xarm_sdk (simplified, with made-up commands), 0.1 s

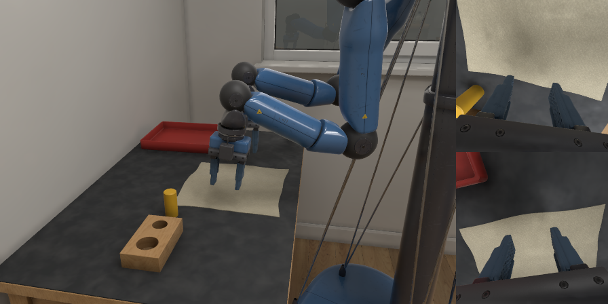R 396 169 72, 0 0 -100, -93 -37 0, 55. L 310 387 72, 10 7 -99, -92 -37 -11, 54. Base. Camera -223 1117 531, 54 -75 -39, -82 -58 -2
right.set_servo_cartesian([395.7, 168.7, 72.1, 180.0, 0.0, -68.1])
right.set_gripper_position(495)
left.set_servo_cartesian([310.1, 386.8, 71.6, -173.4, 1.6, -68.2])
left.set_gripper_position(487)
base.move(0.0, 0.0, 0.0)

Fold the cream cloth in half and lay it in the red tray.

right.set_servo_cartesian([395.8, 168.8, 64.8, 180.0, 0.0, -68.6])
left.set_servo_cartesian([309.5, 386.0, 64.4, -174.5, 1.3, -68.7])
